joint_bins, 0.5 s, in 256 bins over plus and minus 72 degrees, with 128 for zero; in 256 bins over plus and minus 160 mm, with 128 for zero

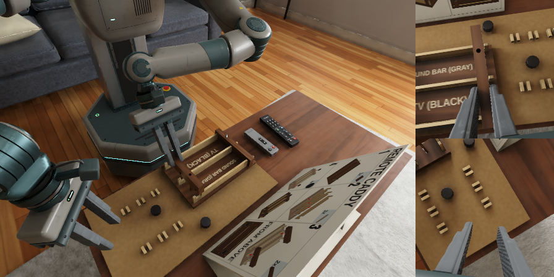R joints 80 56 -87 92 -92 71 -16, 665 -350 542, 16 20 -97, 79 -62 0, 41. L joints 73 0 -92 101 -135 97 101, 565 -129 514, 47 1 -88, 2 -100 0, 17. Torso joints 358. Camera 915 -307 1014, -52 44 -73, 62 79 3

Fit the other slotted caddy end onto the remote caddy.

128 128 128 128 128 128 128 81 126 128 126 126 125 125 128 0 128
